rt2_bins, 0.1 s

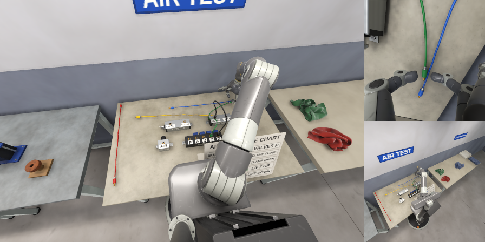R 659 -357 53, -1 1 -100, 97 24 -1, 28, tips 0 -27 158, 30 124 157, 0 24 160, -30 125 157. Base. Camera 9 145 849, 54 -9 -84, -16 -99 0

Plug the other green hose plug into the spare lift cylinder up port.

0 129 128 127 128 128 128 209 128 128 128 128 128 128 128 128 128 128 128 128 128 128 128
